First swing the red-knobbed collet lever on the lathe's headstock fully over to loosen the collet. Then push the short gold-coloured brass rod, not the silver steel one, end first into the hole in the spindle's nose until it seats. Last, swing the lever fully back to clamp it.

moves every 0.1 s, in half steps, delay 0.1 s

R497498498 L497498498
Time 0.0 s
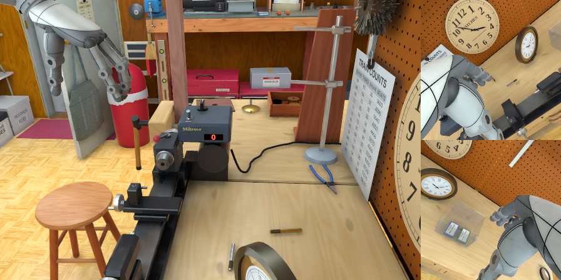C527 R439543278500600500599500484104t509490633i525612635m507613635r489613631e408498195 L445548389500600500401500516104t509510633i525388635m506387635r489387631e361551432

Li499500500m500502500
Li497500500m499521498r499511501
Li494500500m498547484r499545493
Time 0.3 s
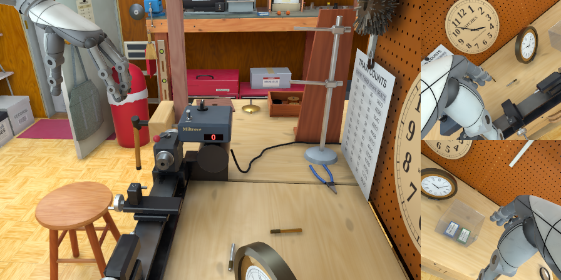C527 R439543278500600500599500484104t509490633i525612635m507613635r489613631e408497195 L445548389500600500401500516104t509510633i524387635m506390635r489387631e360551432

Li493500500m500557458r500562468
Lm502539455r501551444
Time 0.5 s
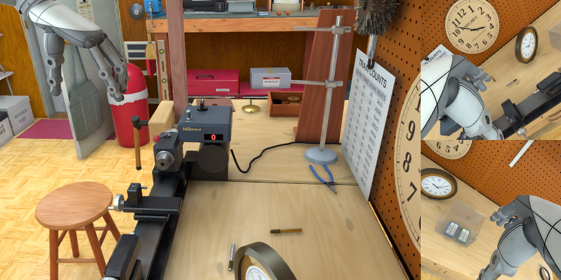C527 R439543278500600500599500484104t509490633i525612635m507613635r489613631e408497195 L445548389500600500401500516087t509510633i520388635m505427625r487421628e360551432

Lm502515470r502522452
Lm501503488
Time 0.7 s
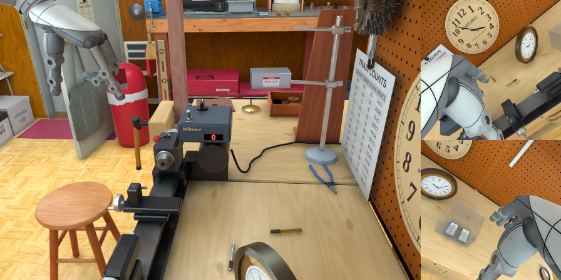C527 R439543278500600500599500484104t509490633i525612635m507613635r489613631e408497195 L445548389500600500401500516074t509510633i517389635m506452591r489456586e360551432

Lm500501493r500499492
Lm500500495
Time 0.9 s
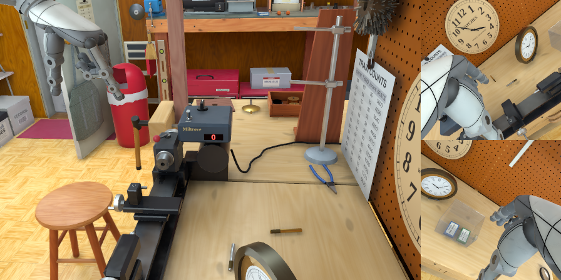C527 R439543278500600500599500484104t509490633i525612635m507613635r489613631e408497195 L445548389500600500401500516073t509510633i517389635m507453584r489457573e360551432

L499502504
L501510516502496501500
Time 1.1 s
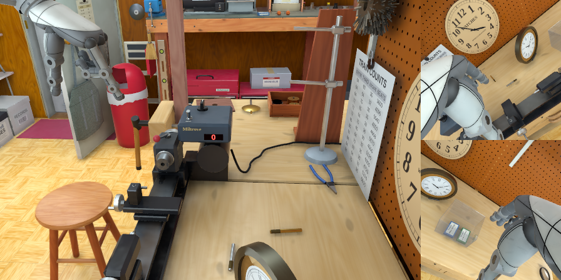C527 R439543278500600500599500484104t509490633i525612635m507613635r489613631e408497195 L445549389500600500401500516073t509510633i517389635m507453581r489456571e360551432

L506522533503494502500
L511534550506492502500
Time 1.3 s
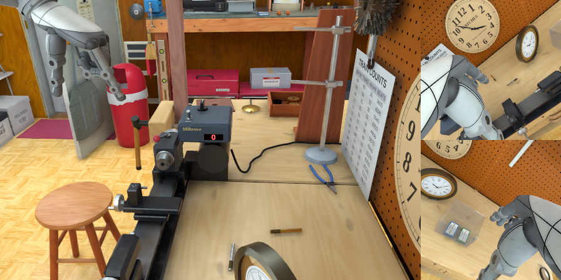C527 R439543278500600500599500484104t509490633i525612635m507613635r489613631e408497195 L445550392499600501401499515073t509510633i517389635m507453580r489456571e360552432

L513544564508488503500
L516550573509486504500
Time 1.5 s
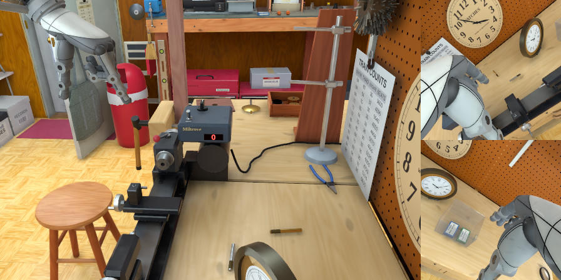C527 R439543278500600500599500484104t509490633i525612635m507613635r489613631e408497195 L447555398498600503401498512073t509510633i517389635m507453580r489456571e358555432

L518554574509486504500
L518554574509486504500
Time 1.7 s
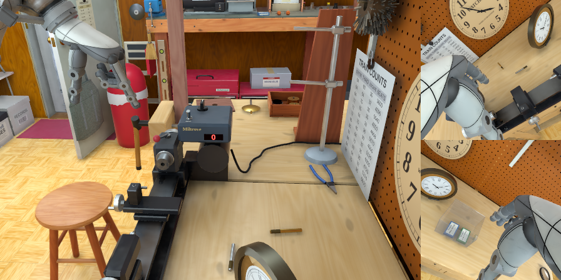C527 R439543278500600500599500484104t509490633i525612635m507613635r489613631e408497195 L449560407496600505400495506073t509510633i517389635m507453580r489456571e357558432

L515556575509484504500
L516558573511484505500
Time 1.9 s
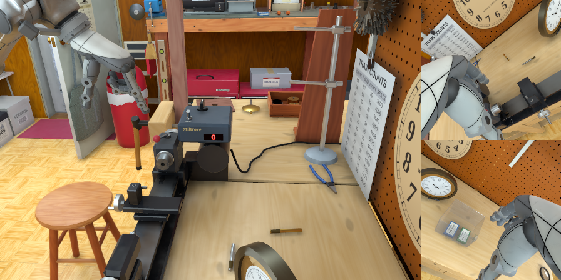C527 R439543278500600500599500484104t509490633i525612635m507613635r489613631e408497195 L451567415493599508400493501073t509510633i517389635m507453580r489456571e356560432

L515558565509486504500
L512558553509490501500e490508500
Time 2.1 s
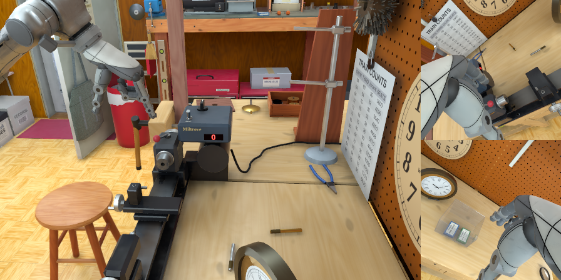C527 R439543278500600500599500484104t509490633i525612635m507613635r489613631e408497195 L453573423490599510401491495073t509510633i517389635m507453580r489456571e355561432

L508550537507492500500
L503534520504494501500
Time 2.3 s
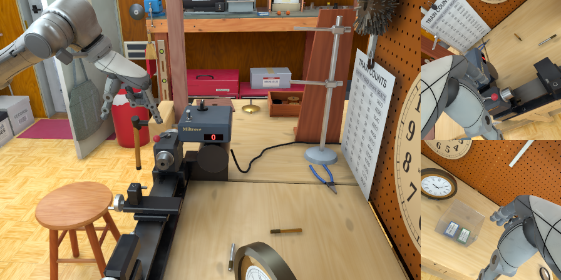C527 R439543278500600500599500483104t509490633i525612635m507613635r489613631e408497195 L454580428489599512401490491073t509510633i517389635m507453580r489456571e354562432

L500520507503496500500
hold
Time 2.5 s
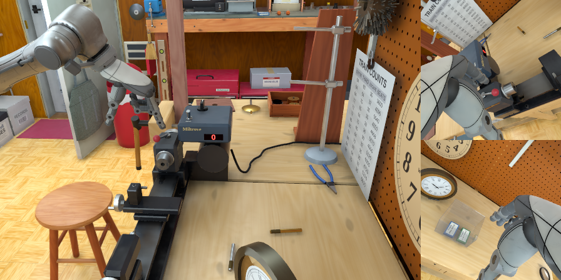C527 R439543278500600500599500484104t509490633i525612635m507613635r489613631e408497195 L455583430488598513401490489073t509510633i517389635m507453580r489456571e354562432

hold
hold
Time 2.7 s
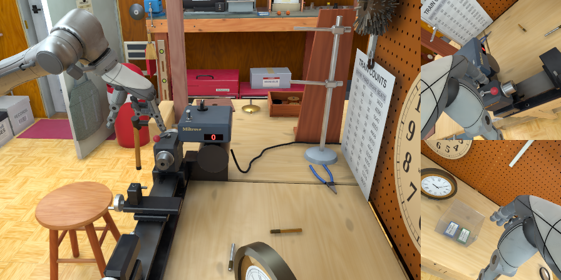C527 R439543278500600500599500484104t509490633i525612635m507613635r489613631e408497195 L455584430488598513401490489073t509510633i517389635m507453580r489456571e354563432

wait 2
L497494498
hold
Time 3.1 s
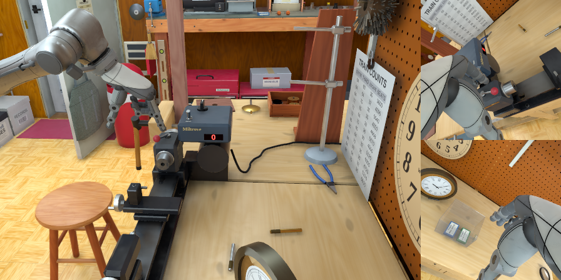C527 R439543278500600500599500484104t509490633i525612635m507613635r489613631e408497195 L455584430489598513401490489073t509510633i517389635m507453580r489456571e354563432

hold
L497496498
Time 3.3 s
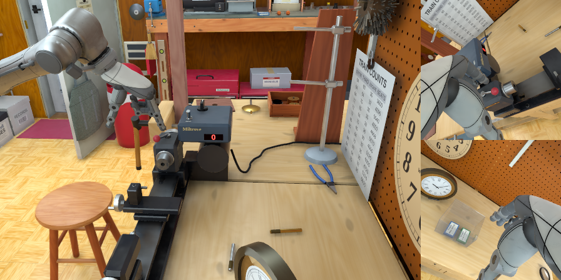C527 R439543278500600500599500484104t509490633i525612635m507613635r489613631e408497195 L454583430489598513401490489073t509510633i517389635m507453580r489456571e354563432

hold
L497500498
L498510496
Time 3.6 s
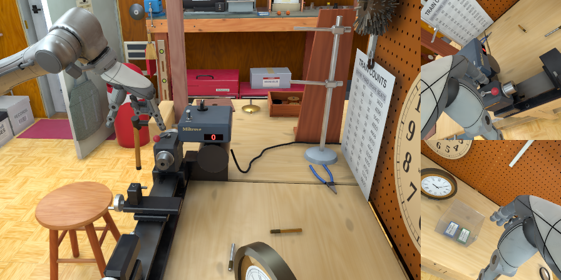C527 R439543278500600500599500484104t509490633i525612635m507613635r489613631e408497195 L454583430489598513401490489073t509510633i517389635m507453580r489456571e354563432

L497522493
L493530493
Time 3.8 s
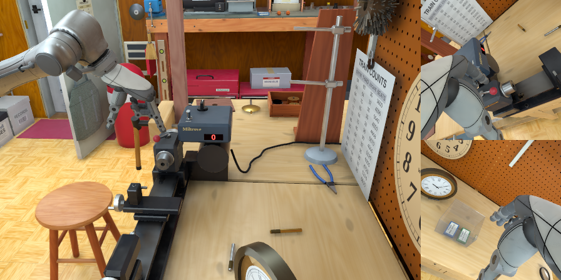C527 R439543278500600500599500484104t509490633i525612635m507613635r489613631e408497195 L455586429489598514401490489073t509510633i517389635m507453580r489456571e353564432

L486530495
L476518503
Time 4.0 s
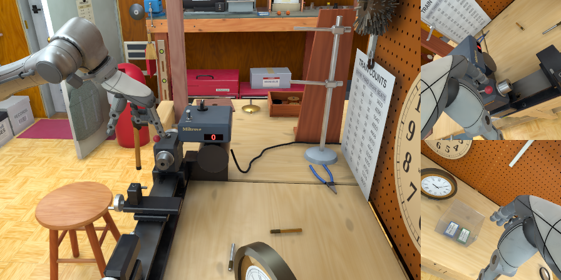C527 R439543278500600500599500484104t509490633i525612635m507613635r489613631e408497195 L453589429489598514401490489073t509510633i517389635m507453580r489456571e352566432

L467504508
L464500516
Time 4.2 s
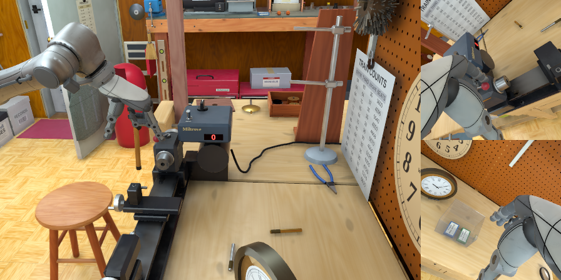C527 R439543278500600500599500483104t509490633i525612635m507613635r489613631e408497195 L451590430489599513401491489076t509510633i519382632m507453580r489456571e349569432

L463500520i497506502
L466500527i496509503
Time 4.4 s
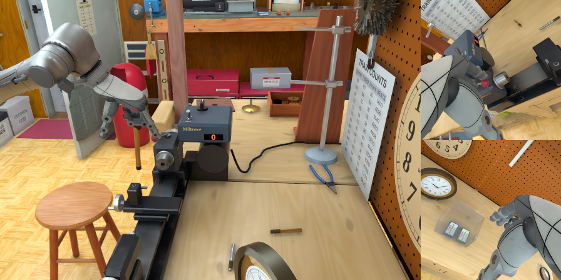C527 R439543278500600500599500484104t509490633i525612635m507613635r489613631e408497195 L448590431490599514401491489076t509510633i519383633m507453580r489456571e346571432

L472498529i496508502
L479498529i497508502
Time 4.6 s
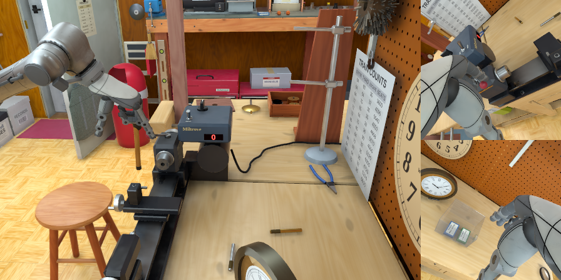C527 R439543278500600500599500484104t509490633i525612635m507613635r489613631e409497195 L445590435490599513401491489075t509510633i518385633m507453580r489456571e344572432

L485498524i497508502
L491498513i497507502
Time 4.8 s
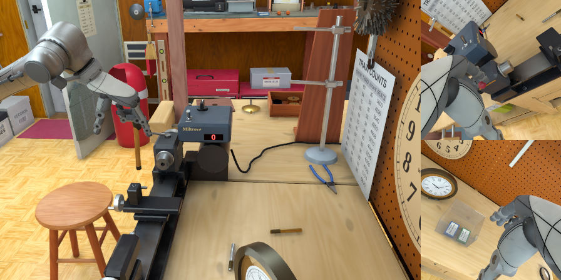C527 R439543278500600500599500484104t509490633i525612635m507613635r489613631e408497195 L443590437489599513401491489073t509510633i516389635m507453580r489456571e343572431

hold
L496498499i501498499
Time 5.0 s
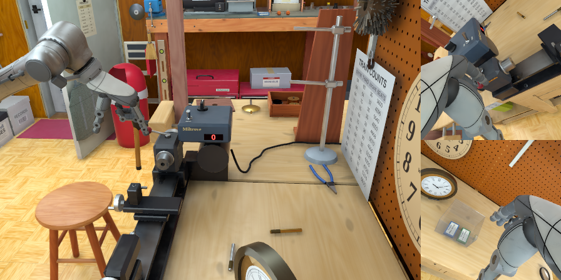C527 R439543278500600500599500484104t509490633i525612635m507613635r489613631e408497195 L443590438489598513401490489071t509510633i514393635m507453580r489456571e343572432

Li502496499
Li502495499
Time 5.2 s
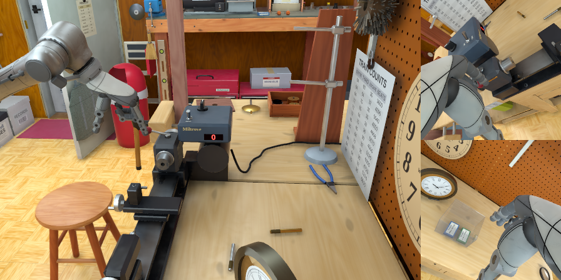C527 R439543278500600500599500484104t509490633i525612635m507613635r489613631e408497195 L443590438489598513401490489072t509510633i516390635m507453580r489456571e343573432

hold
L498496499
L498494499t501496501i500502501
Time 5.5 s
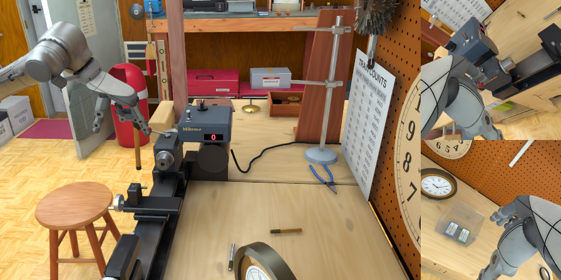C527 R439543278500600500599500484104t509490633i525612635m507613635r489613631e408497195 L443590438489598513401490489074t509510633i517388634m507453580r489456571e343572432

L500480497t501493501i499505501
L502466494503500500500t501491501i499508501
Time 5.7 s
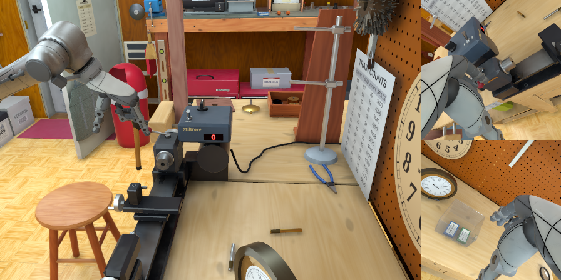C527 R439543278500600500599500484104t509490633i525612635m507613635r489613631e408497195 L443590438489598513401490489070t509507634i517389635m507453580r489456571e343572432

L514460480518506496500t502490500i500509500
L526462467536514491500t501491500i500509500
